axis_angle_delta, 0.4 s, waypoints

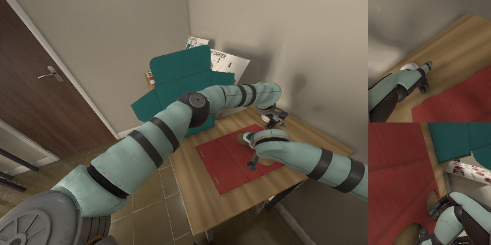R 598 39 800, 37 -28 -88, 61 80 0, 16, tips 13 15 91, 15 51 91, 5 37 58. L 696 12 812, -27 2 -96, -89 39 26, 0, tips 55 -80 67, 19 -62 85, 4 -64 90. Base. Head 34 29. Camera 212 51 1251, 57 49 -66, 54 -83 -15

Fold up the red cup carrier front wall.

right position: 0.1 -0.1 2.1; rotation: -0.56 0.82 -0.16 0.1; gripper: 0.0; thumb: 0.1 0.4 0.0; index: 0.1 -0.6 -0.1; middle: 0.0 0.0 0.0
left position: 0.1 0.1 -0.1; thumb: 0.0 0.0 0.0; index: 0.0 0.0 0.0; middle: 0.0 0.0 0.0
base: 0.0 0.0 0.0
